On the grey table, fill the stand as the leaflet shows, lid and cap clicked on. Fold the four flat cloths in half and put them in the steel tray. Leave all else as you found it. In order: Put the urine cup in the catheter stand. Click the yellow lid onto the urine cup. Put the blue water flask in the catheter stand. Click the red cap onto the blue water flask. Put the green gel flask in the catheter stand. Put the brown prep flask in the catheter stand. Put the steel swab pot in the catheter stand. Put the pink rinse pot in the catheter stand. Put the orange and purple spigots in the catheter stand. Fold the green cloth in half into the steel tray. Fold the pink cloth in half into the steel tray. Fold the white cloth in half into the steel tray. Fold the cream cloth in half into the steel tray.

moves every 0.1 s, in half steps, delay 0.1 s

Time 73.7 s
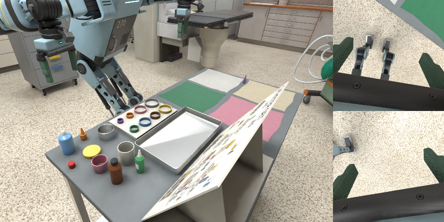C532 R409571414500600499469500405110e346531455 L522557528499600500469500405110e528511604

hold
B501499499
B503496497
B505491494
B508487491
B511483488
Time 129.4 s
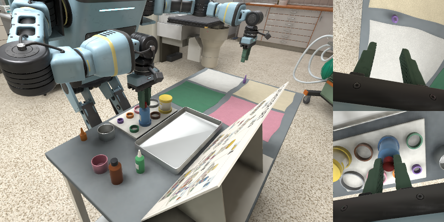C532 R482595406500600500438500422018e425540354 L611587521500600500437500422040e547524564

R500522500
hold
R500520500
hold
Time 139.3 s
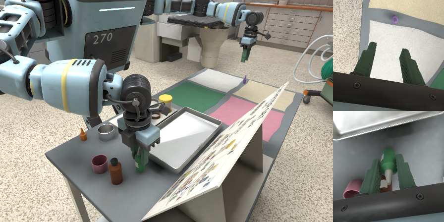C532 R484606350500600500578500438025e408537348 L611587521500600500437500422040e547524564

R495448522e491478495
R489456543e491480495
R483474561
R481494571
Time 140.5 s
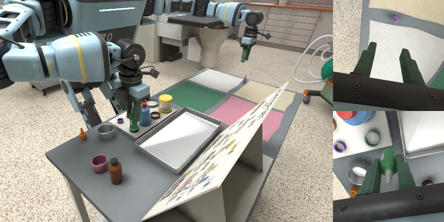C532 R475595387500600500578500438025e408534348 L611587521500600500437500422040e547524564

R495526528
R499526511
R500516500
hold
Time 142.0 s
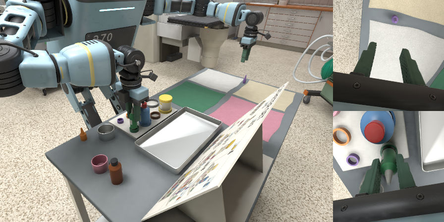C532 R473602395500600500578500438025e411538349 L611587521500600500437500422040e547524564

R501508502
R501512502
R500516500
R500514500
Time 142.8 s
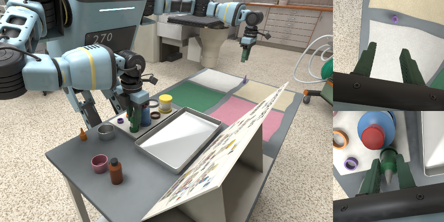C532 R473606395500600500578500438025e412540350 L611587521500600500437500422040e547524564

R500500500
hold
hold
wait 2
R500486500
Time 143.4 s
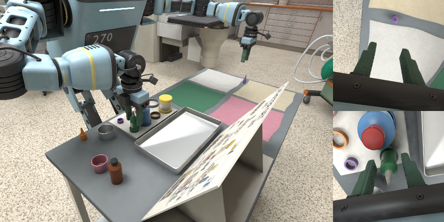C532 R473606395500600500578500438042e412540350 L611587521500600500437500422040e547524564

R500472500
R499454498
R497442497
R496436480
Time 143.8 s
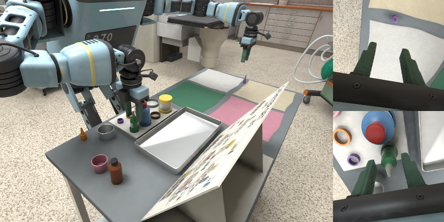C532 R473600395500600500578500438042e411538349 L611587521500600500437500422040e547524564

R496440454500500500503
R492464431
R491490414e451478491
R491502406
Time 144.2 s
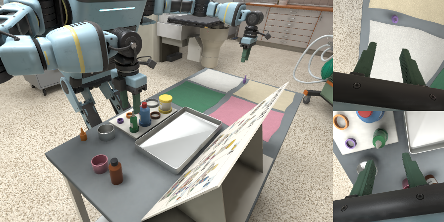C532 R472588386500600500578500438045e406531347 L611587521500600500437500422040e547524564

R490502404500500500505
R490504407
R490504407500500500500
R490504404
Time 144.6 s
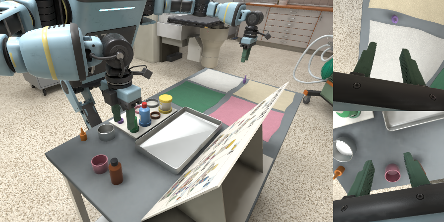C532 R471589365500600500578500438050e396529346 L611587521500600500437500422040e547524564

R491506408500500500500
R492522418
R494542437500500500503e496506501
R498558463
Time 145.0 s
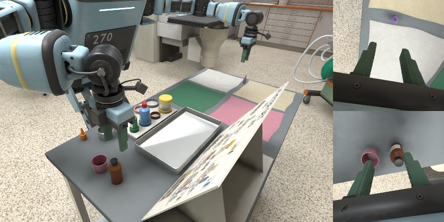C532 R469591346500600500578500438050e392529346 L611587521500600500437500422040e547524564

R500562487
R500558500
R500548500
R501536502
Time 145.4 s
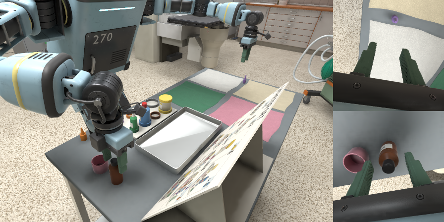C532 R468604341499600500578501438053e393533347 L611587521500600500437500422040e547524564

R500526500
R500512500
hold
R501500502
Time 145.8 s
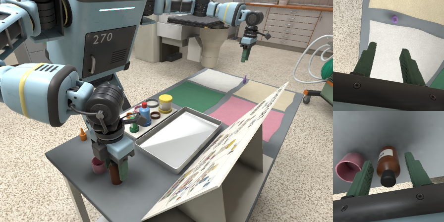C532 R468610341499600500578500438053e394535347 L611587521500600500437500422040e547524564

hold
R500500500500500500496
hold
R500500500500500500496
hold
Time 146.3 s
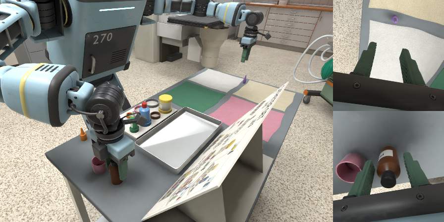C532 R468610341500600500578500438049e394535347 L611587521500600500437500422040e547524564

R500500500500500500496
hold
R500500500500500500496
hold
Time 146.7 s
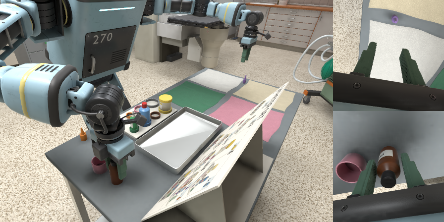C532 R468610341500600500578500438041e394535347 L611587521500600500437500422040e547524564

R500500500500500500496
hold
R500500500500500500496
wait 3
R500486500
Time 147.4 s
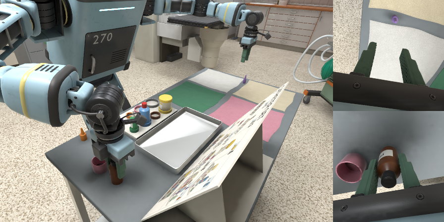C532 R468610341500600500578500438033e394535347 L611587521500600500437500422040e547524564

R500472500
R500454500
R500442500
R500424500e491466495
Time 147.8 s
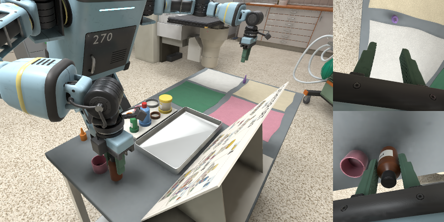C532 R468604341500600500578500438033e393533347 L611587521500600500437500422040e547524564

R500414503e493462495
R503414513e497468497
R509424529e503474497
R517454554
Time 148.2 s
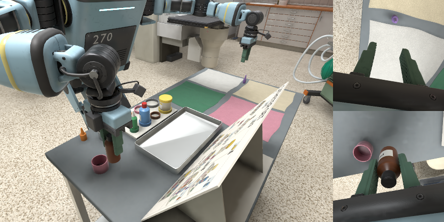C532 R469586342500600500578500438033e392526346 L611587521500600500437500422040e547523564

R524480576
R528496586
R526500588500500500500
R528500586
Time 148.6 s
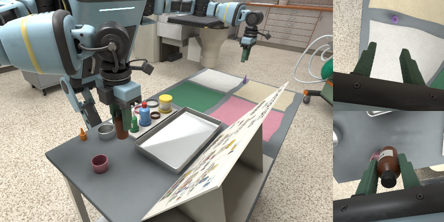C532 R473580357500600500578500438033e397525346 L611587521500600500437500422040e547524564

R528500586e551500504
R528500586
R529500588
R529502588
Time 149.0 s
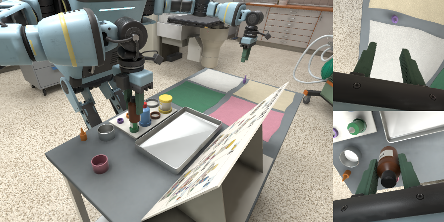C532 R479580376500600500578500438033e408526347 L611587521500600500437500422040e547524564

R528500586
R528500586
R528500586500500500500e570502525
R528500586e571500529
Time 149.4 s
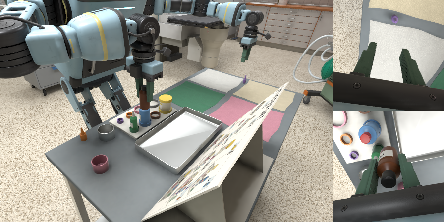C532 R485580396500600500578500438033e422528351 L611587521500600500437500422040e547524564

R528502586e574502535
R524522576
R519544557
R511562532
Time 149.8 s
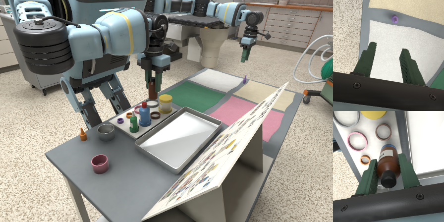C532 R491582414500600500578500438033e437529358 L611587521500600500437500422040e547524564

R503566510
R500560500
R500550500
R500538500
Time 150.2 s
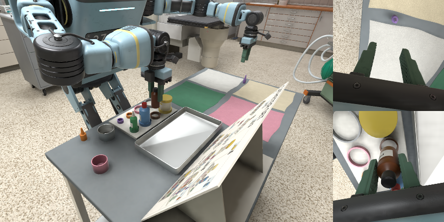C532 R492596418500600500578500438033e440537361 L611587521500600500437500422040e547524564

R500526500
R500512500
R500504500
hold
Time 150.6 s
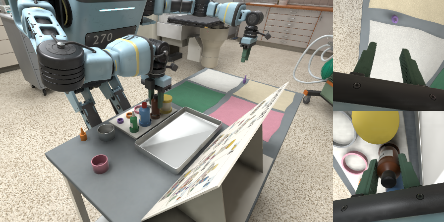C532 R492602418500600500578500438033e439541362 L611587521500600500437500422040e547524564

hold
R499500498
R497502497
R499506498
R500508500
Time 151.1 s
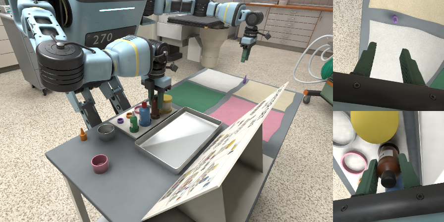C532 R492602418500600500578500438033e439541362 L611587521500600500437500422040e547524564

R500510500
R500510500
R500512500
R500512500
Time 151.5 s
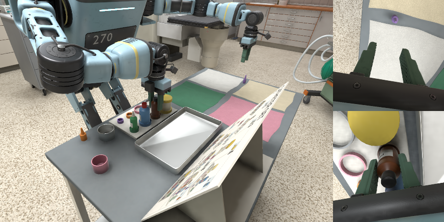C532 R492604418500600500578500438033e439542362 L611587521500600500437500422040e547524564

R500510500
R500508500
hold
hold
R500502500500500500515
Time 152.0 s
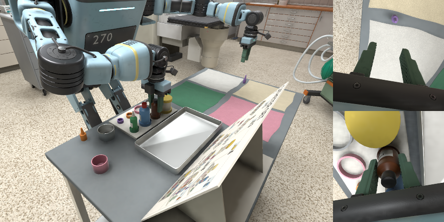C532 R492606418500600500578500438033e438543362 L611587521500600500437500422040e547524564

hold
hold
hold
R500498500
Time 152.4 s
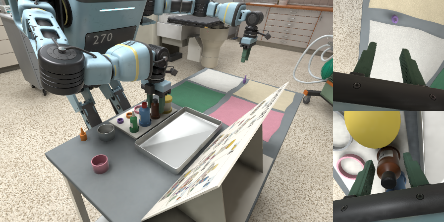C532 R492606418500600500578500438048e438543362 L611587521500600500437500422040e547524564

hold
hold
hold
R500490500
R500480500
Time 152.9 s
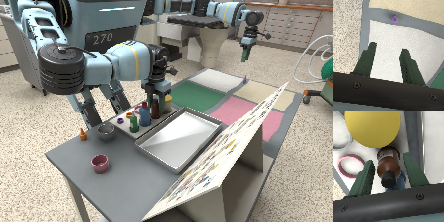C532 R492606418500600500578500438048e438543362 L611587521500600500437500422040e547524564

R500468500
R498458501e505472496
R500450500500508500500
R499446498500516500500
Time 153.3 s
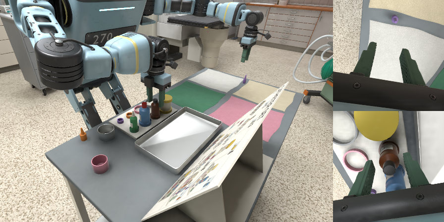C532 R492598418500600500578500437048e439539361 L611587521500600500437500422040e547524564

R489448493498524501500
R478454487498532501503
R468472477500536500500
R457488471500538500505
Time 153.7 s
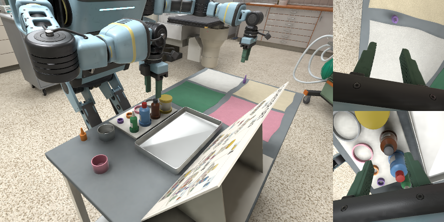C532 R489588416500600500563500423051e438534359 L611587521500600500437500422040e547523564

R452498467500538500500
R452500467500538500504
R452500467500538500500
R453500469500536500504e445494478
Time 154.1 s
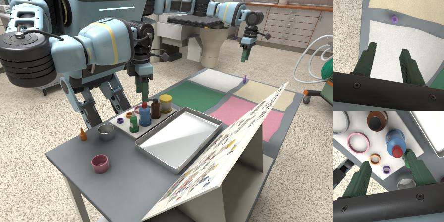C532 R478587409500600500539500408060e426534353 L611587521500600500437500422040e547523564

R453500469500536500500
R452500467498536501505
R452500467498538501500
R452502467501538502504
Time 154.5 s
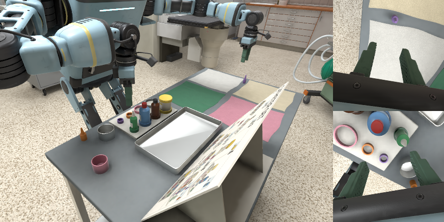C532 R468587402500600500512500401069e414533349 L611587521500600500437500422040e547524564

R452502467500538500500
R452500467500536500500
R453500469500536500500
R453504469500538500500
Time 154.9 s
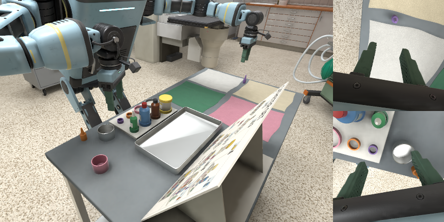C532 R458587394500600500483500401073e399533347 L611587521500600500437500422040e547524564

R458516472498538501500
R465528477498536501500
R480542485500536500500
R492554494500536500500e485514504
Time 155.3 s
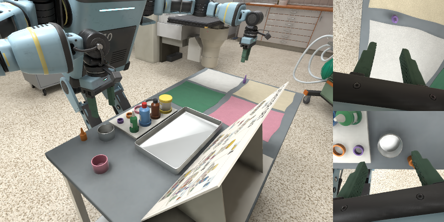C532 R449591389500600500456500410073e385533347 L611587521500600500437500422040e547524564

R499558498500532500500
R502556499500524500500
R500554500500512500500
R500548500
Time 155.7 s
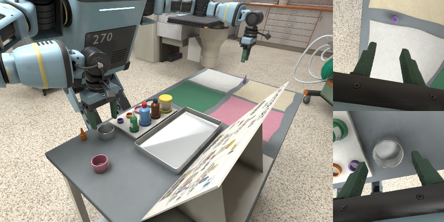C532 R449604388500600500438500421073e384537348 L611587521500600500437500422040e547524564

R501542502
R500534500500500500500
R502524499
R500516500
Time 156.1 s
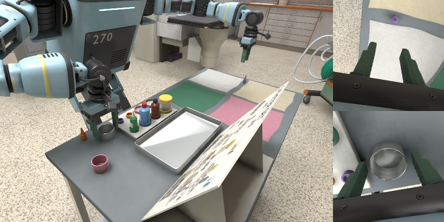C532 R449612388500600500438500422073e384541349 L611587521500600500437500422040e547524564

R500510500
hold
hold
hold
R500498500500500500496
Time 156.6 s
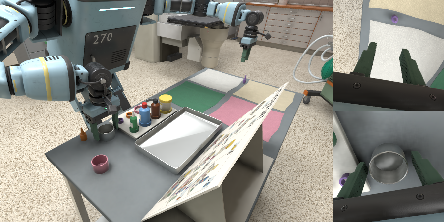C532 R449614388500600500438500422073e384542349 L611587521500600500437500422040e547524564

hold
R500500500500500500496
hold
R500500500500500500496
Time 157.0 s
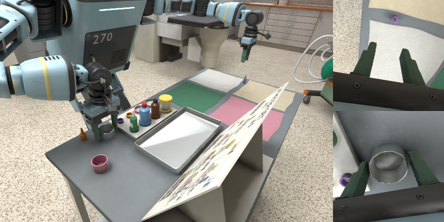C532 R449614388500600500438500422065e384542349 L611587521500600500437500422040e547524564

hold
R500500500500500500496
hold
R500500500500500500496
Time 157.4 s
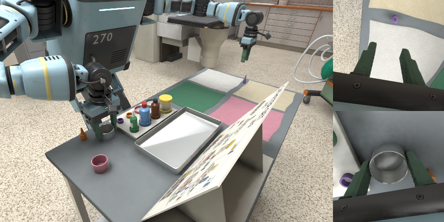C532 R449614388500600500438500422057e384542349 L611587521500600500437500422040e547524564

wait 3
R500488500
R500476500
R500462500
R502452506
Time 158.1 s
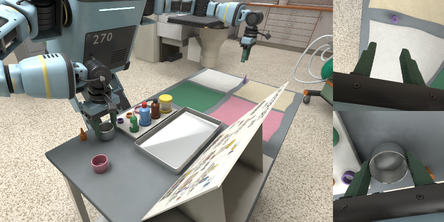C532 R449611388500600500438500422057e384541349 L611587521500600500437500422040e547524564

R518456524e530488493
R533470546e563502494
R544484559
R548494567
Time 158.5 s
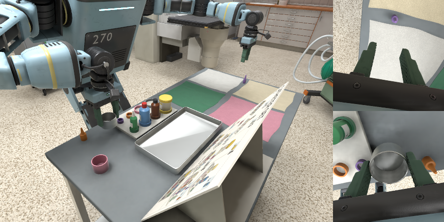C532 R452602394500600500438500422057e391539348 L611587521500600500437500422040e547524564

R551498570
R549500568
R549500568
R549500568
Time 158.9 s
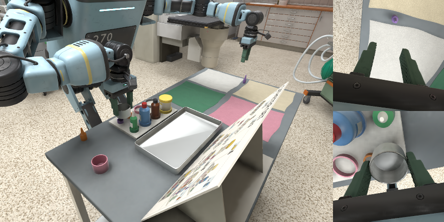C532 R463602409499600500438500422057e411546352 L611587521500600500437500422040e547524564

R549500568e586516537
R549500568e583512540
R549500568e577512545
R548500567e572512549
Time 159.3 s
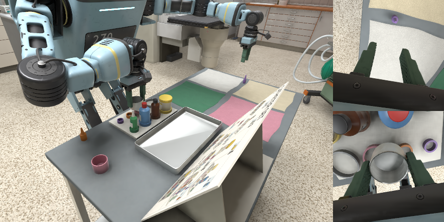C532 R473602424499600500438500422057e430550360 L611587521500600500437500422040e547524564

R544498562
R539500556
R533506546
R524512535
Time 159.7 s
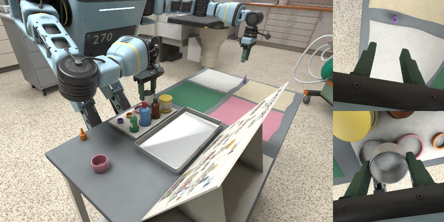C532 R483602438499600500438500422057e444552371 L611587521500600500437500422040e547524564

R514516520
R506518508
R501512502
hold
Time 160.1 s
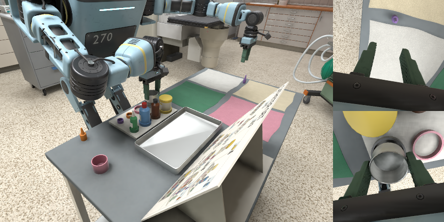C532 R487605442500600500438500422057e448554376 L611587521500600500437500422040e547524564

hold
R499502498
R499504498
R497506500
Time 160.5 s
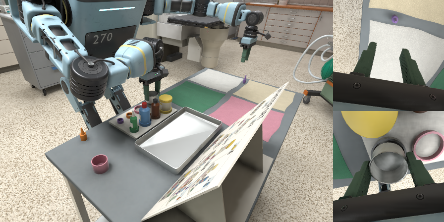C532 R486606442500600500438500422057e448555376 L611587521500600500437500422040e547524564

R498508501
R500510500
R500510500
R500512500
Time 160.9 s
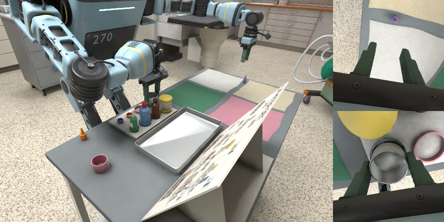C532 R486608442500600500438500422057e447556376 L611587521500600500437500422040e547524564

R502512499
R502510499
R500508500
hold
